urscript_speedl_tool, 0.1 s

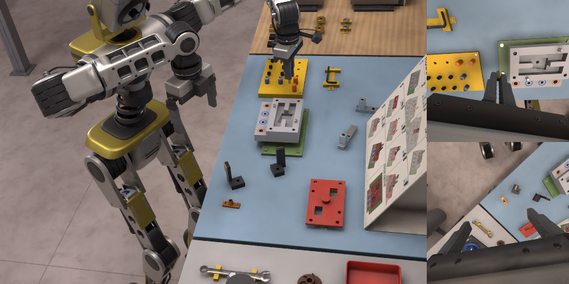R -143 828 1073, 0 100 0, 66 0 75, 110. L 111 998 1451, 0 100 1, -48 1 -88, 7. Base. Camera 2017, -8 65 76, 99 12 0

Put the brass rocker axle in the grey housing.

speedl(in_tool([0.000, 0.000, 0.000, 0.00, 0.00, 0.00]), a=5) # right
rq_move(0) # right
speedl(in_tool([0.086, 0.244, -0.051, -0.01, 0.02, 0.50]), a=5) # left
rq_move(254) # left
set_base([0.000, 0.000, 0.00])
